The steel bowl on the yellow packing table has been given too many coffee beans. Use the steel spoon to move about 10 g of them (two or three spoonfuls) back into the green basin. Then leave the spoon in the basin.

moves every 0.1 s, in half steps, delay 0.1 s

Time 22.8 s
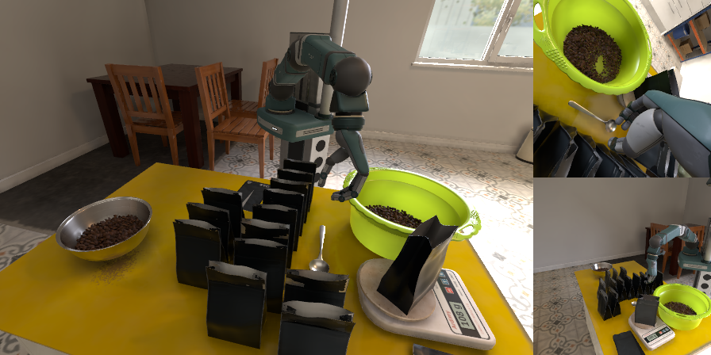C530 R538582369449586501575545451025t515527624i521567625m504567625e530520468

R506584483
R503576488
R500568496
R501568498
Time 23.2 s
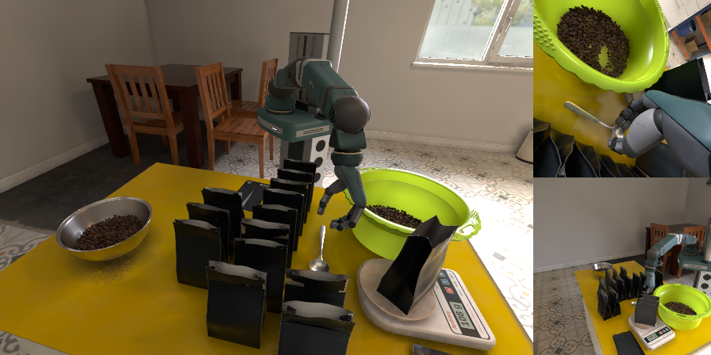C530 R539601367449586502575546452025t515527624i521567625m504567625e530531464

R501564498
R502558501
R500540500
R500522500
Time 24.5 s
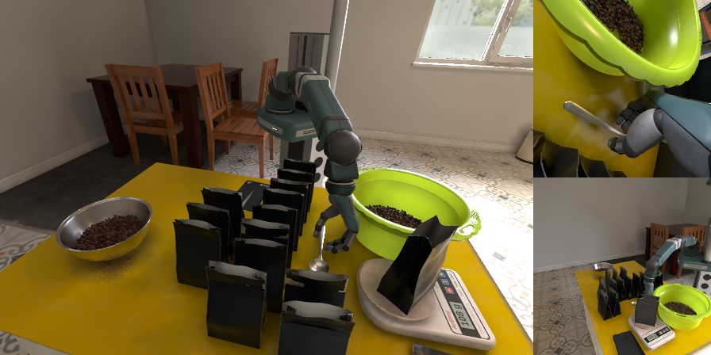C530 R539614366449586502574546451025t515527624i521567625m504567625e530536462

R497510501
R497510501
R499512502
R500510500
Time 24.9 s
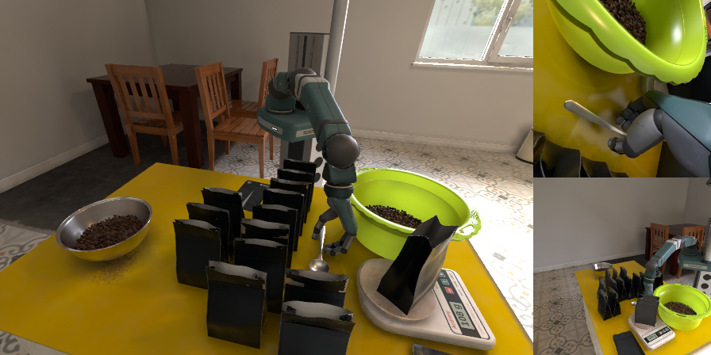C530 R538616367449586502574546451025t515527624i521567625m504567625e530537462

R500506500
R500504500
R500504500
R500506500
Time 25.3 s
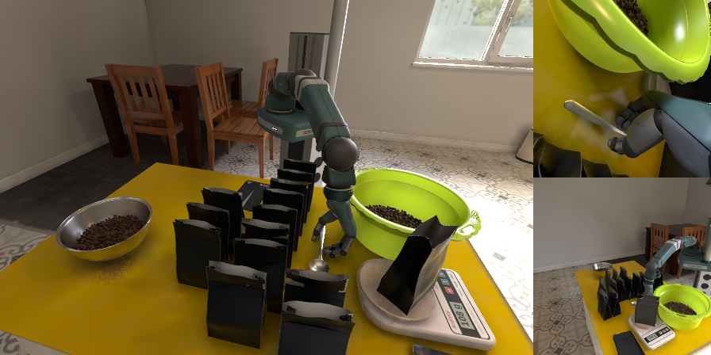C530 R538617366449586502574546451024t515527624i521566625m504567625e530538462

R499506502i500501501
R499508502
R497508501
R500500500i501504501
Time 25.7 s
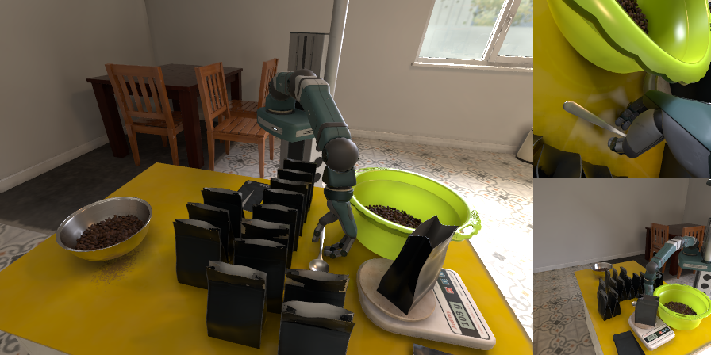C530 R539618366449586502574545451023t515527624i521563625m504567625e530538462

R497498501i501505501
R497500501i501506501
Ri500505501
Ri500505501
hold
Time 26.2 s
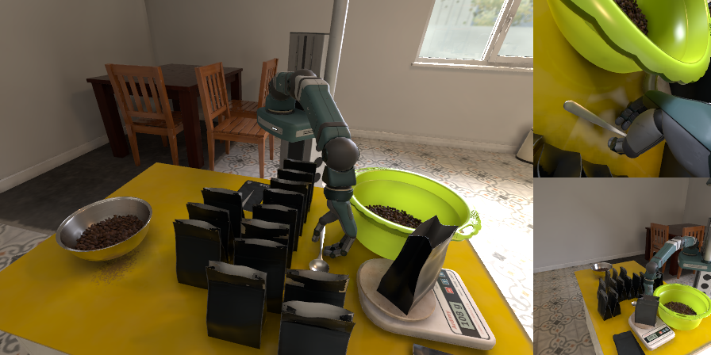C530 R538617367449586502574546451024t515527624i521565625m504567625e530538462

hold
R497500501i500506501
Rt500504500i500499501m500496500
Ri500497500
Ri500495500m500496500
Rt500503500i500495500m500496500
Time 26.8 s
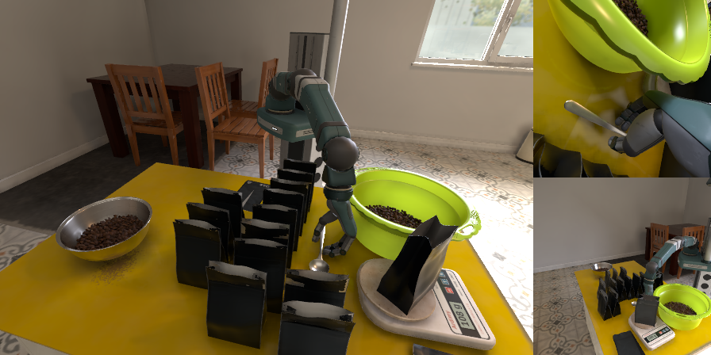C530 R538617367449586502574546451019t515530624i521564625m504564625e530538462

Rt500503500i500495500m500496500
Rt500503500i500495500m500495500
R500498500t500503500i500495500m500495500
Rt500503500i500495500m500495500
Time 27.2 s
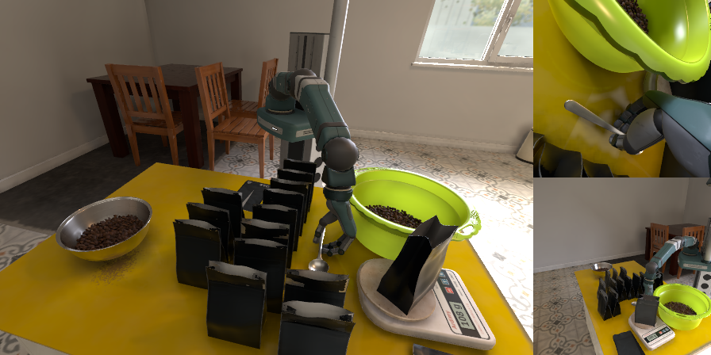C530 R538617367449586502574546451009t515534624i521557626m504558625e530538462

Rt500503500i500494500m500495500
Rt500504500i500495500m500495500
Rt500502499i500498499m500499499
Rt500507497i499496497m500499498
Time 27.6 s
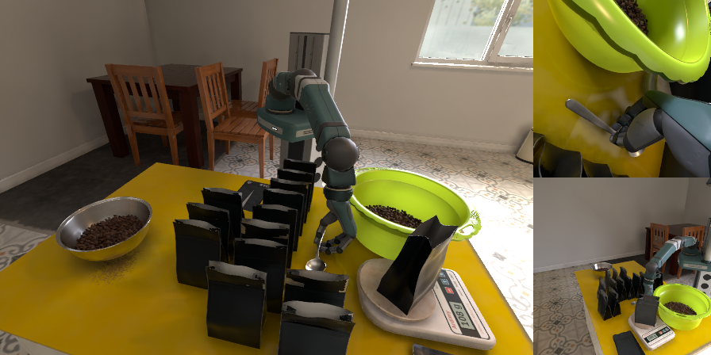C530 R538617367449586502574546451002t515535624i521552626m504554626e530538462

Rt501512496i499494497m500497498
Rt501512496i499493497m500496498
hold
Ri500493497m500496498
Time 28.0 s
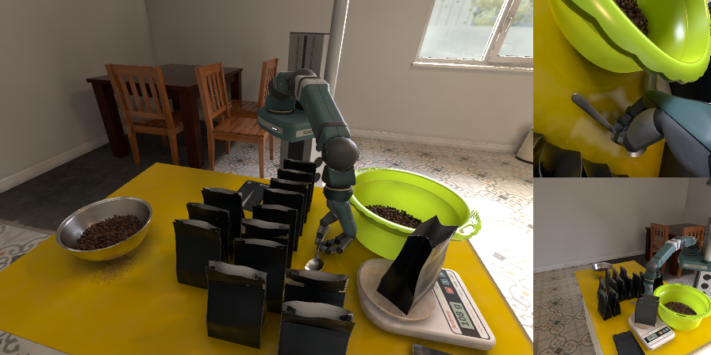C530 R538617367449586502574546451000t515538623i520551624m504553624e530538462

hold
Rt501511497
hold
R500500500
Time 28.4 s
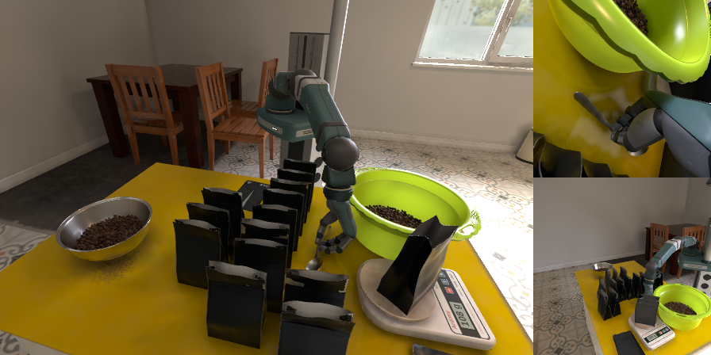C530 R538617367449586502574546451000t515538624i521550624m504553624e530538462

R500492500
R500480500
R497456501
R497432501498500499500
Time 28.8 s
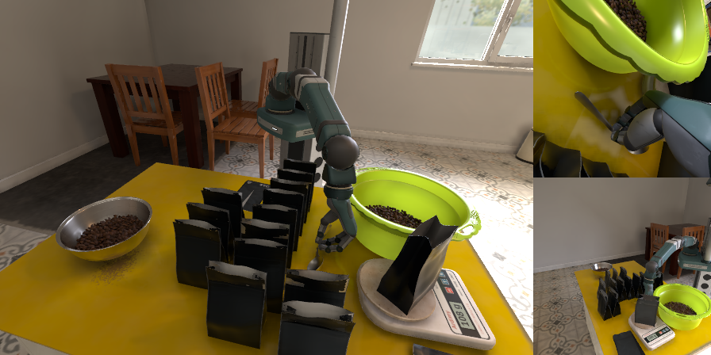C530 R538614367449586502574546451000t515538624i521550624m504553624e530535462

R496408500496500500500t501512496i499493498m501496499
R496394500496500500500
R496388500496502500500
R496388500496502498500i499490496m500496499
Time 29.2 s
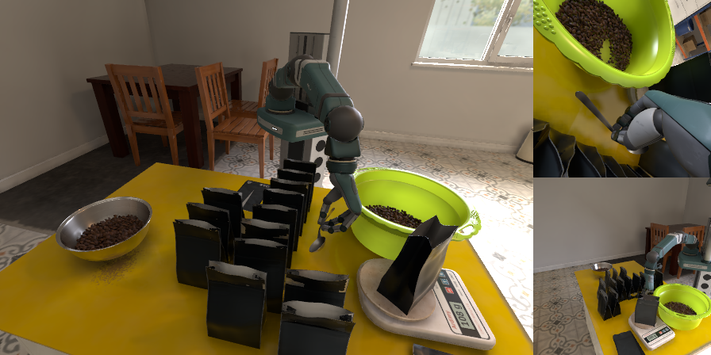C530 R537594366449586500574544450000t515543623i520549625m505551624e529524466

R489388499495506497500t502508497m500497499
R481394498495514496500t502508497
R479426499496518494500
R487470498
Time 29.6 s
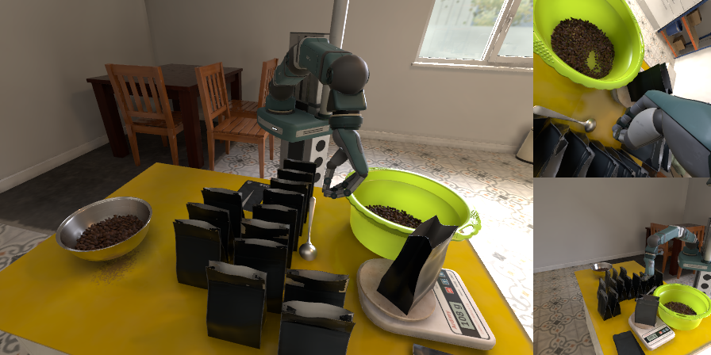C530 R534571366451587501571540442000t514543622i520550625m504550624e527519468

hold
R498502499
Rt502504499i500494498m500499500
Rt501498501i501499500m500501501
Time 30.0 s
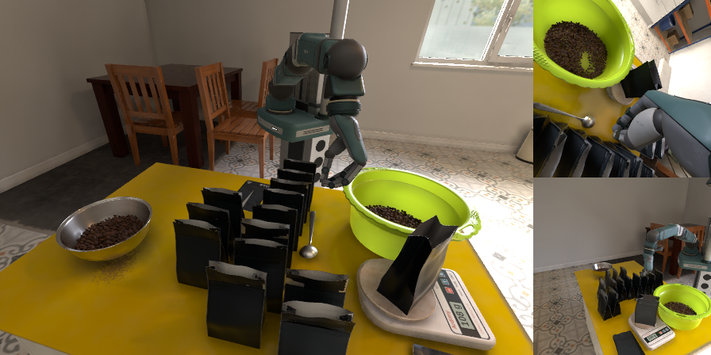C530 R534570366452588501570540441000t514542623i520550625m504550624e527519467

hold
Rt501499500
hold
hold
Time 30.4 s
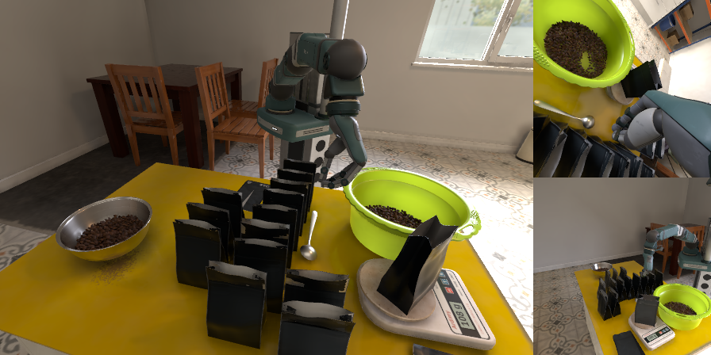C530 R534570366452588501570540441000t514540623i521550625m504551625e527519467

Rt501501500i500498499
R500498500
hold
Rt501502500i499498499
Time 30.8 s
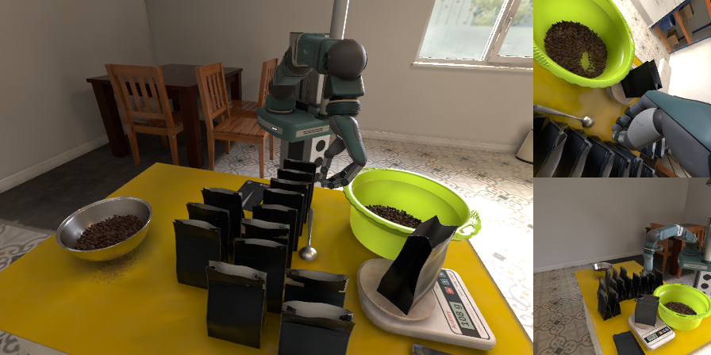C530 R534570366452588501570540441000t514540623i522550625m504551625e527520467

R499504502
R499516506502498501500
R501534512506498501500
R502556519510496502500
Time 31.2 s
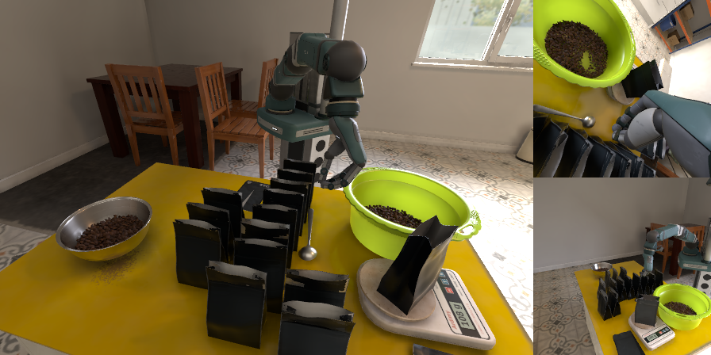C530 R534572367451587502571541442000t514541624i521550625m504551625e527519468

R501576525512494503500
R499586530514492504500
R501590531516492503500
R501588527514492502500
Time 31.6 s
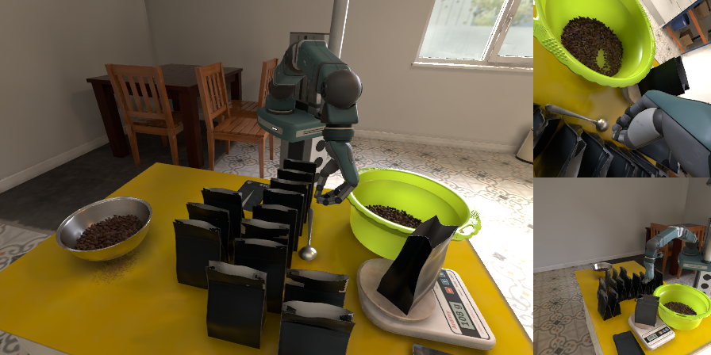C530 R534589372449586508572547449000t514541624i521550625m504551625e528520467

R500580524512494503500
R498570519508498502500
R497562512506500501500
R494556508504500500500
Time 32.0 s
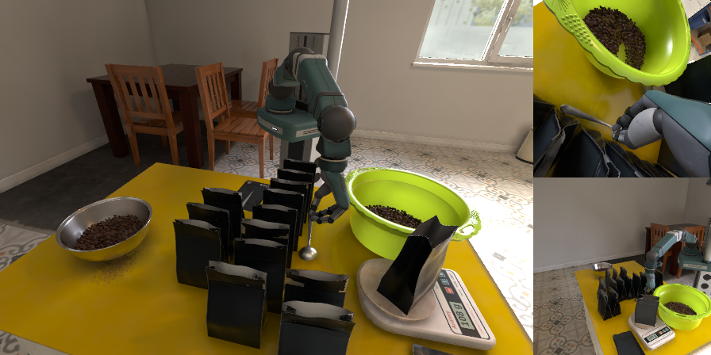C530 R533605377448584513573552456000t514541624i521550625m504551625e528525465

R495546506
R497530505502500501500
R498516504
hold
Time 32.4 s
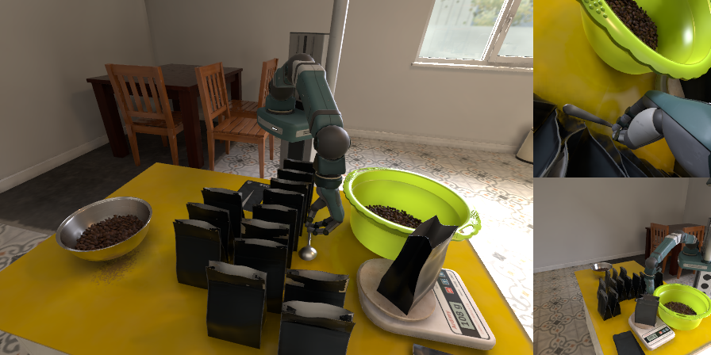C530 R532614378447584515573553457000t514541624i521550625m504551625e528528464

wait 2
R500500500
hold
R500506500
R498510499
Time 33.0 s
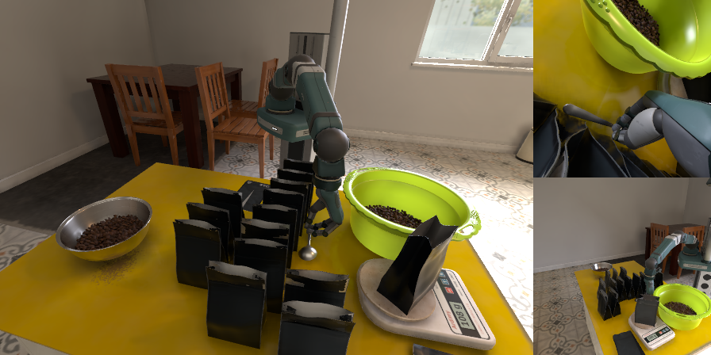C530 R532615378447584515573553457000t514541624i521550625m504551625e528528464

R497512501
R497510501
R499510502
R500508500
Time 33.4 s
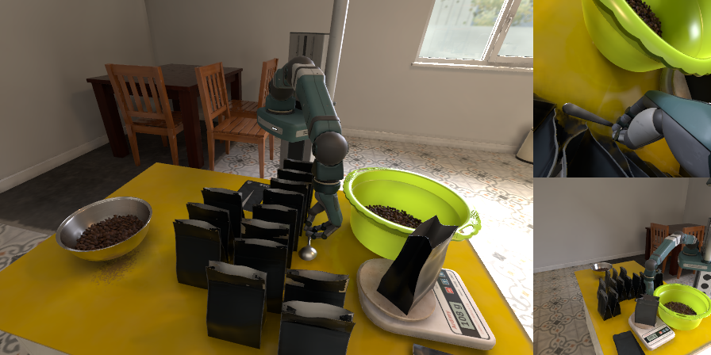C530 R532617379447584515573553457000t514541624i521550625m504551625e528529464

R500506500
R500504500
R500504500
R500506500
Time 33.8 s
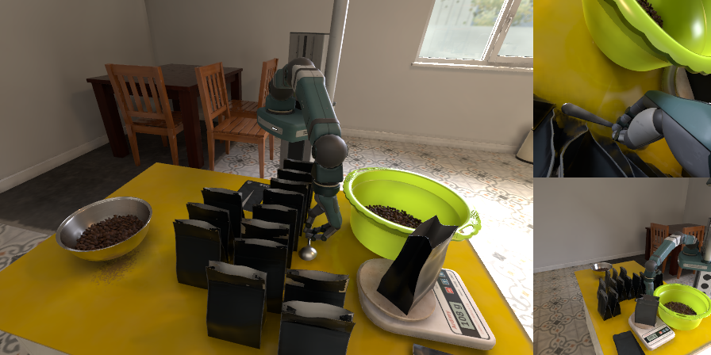C530 R532618378447584515573553457000t514541624i521550625m504551625e528530463

R500506500
R500506500
R500504500
R499506502t501501499i500498500
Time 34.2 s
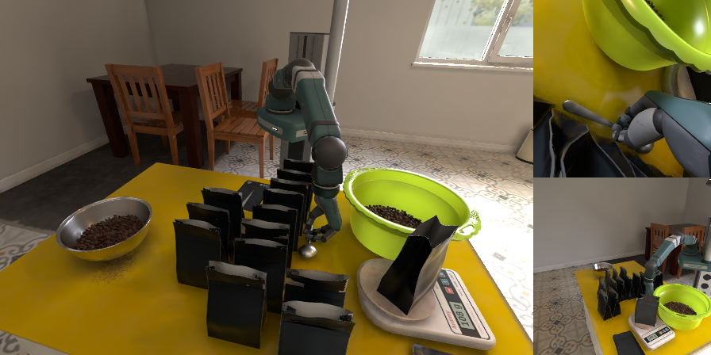C530 R532619378447584515573553457000t514540624i521550625m504550625e528531463

R499508502
R499508502
hold
Ri500501500
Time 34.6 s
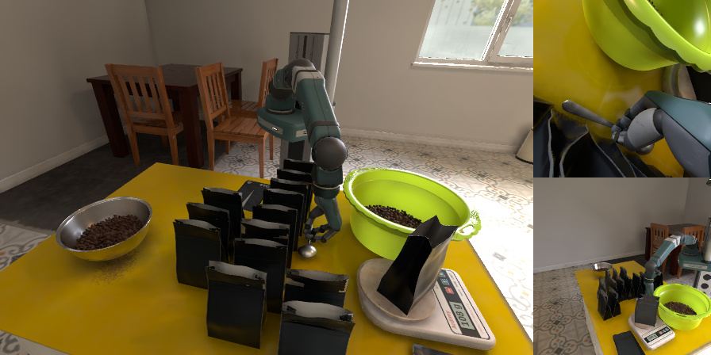C530 R532620378447584514573553457000t514538624i521547625m504549624e528531463

Rt501502499
hold
R498506499
R500506496m500501501
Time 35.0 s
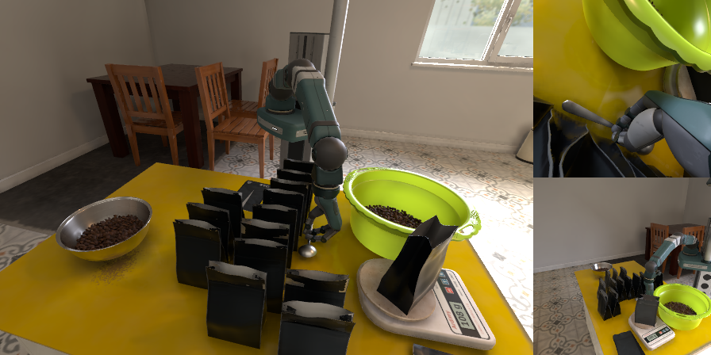C530 R532620378447584514573553457000t514538623i521548624m504549624e528531463

R502504487498500499500
R502504477494496499500
R502502468489494499500i501502501
R500502462487494500500
